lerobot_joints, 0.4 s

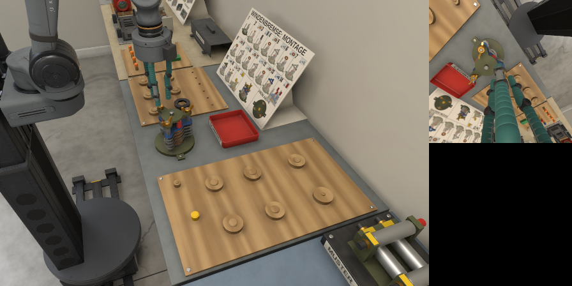R joints 64 -66 4 132 -13 51 75, 372 -131 1020, 1 0 -100, -100 -5 -1, 36. Torso joints 796. Base. Camera 247 -908 1549, 27 68 -68, 94 -35 1
{"j1.pos": 64.5, "j2.pos": -66.5, "j3.pos": 4.0, "j4.pos": 131.5, "j5.pos": -13.1, "j6.pos": 51.4, "j7.pos": 75.1, "grip.pos": 28, "t1.pos": 795.7, "forward.pos": 0.0, "left.pos": 0.0, "turn_left.pos": 0.0}

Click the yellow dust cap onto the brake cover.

{"j1.pos": 72.7, "j2.pos": -58.3, "j3.pos": 8.8, "j4.pos": 123.4, "j5.pos": -14.7, "j6.pos": 56.1, "j7.pos": 41.5, "grip.pos": 28, "t1.pos": 795.7, "forward.pos": 0.0, "left.pos": 0.0, "turn_left.pos": 0.0}
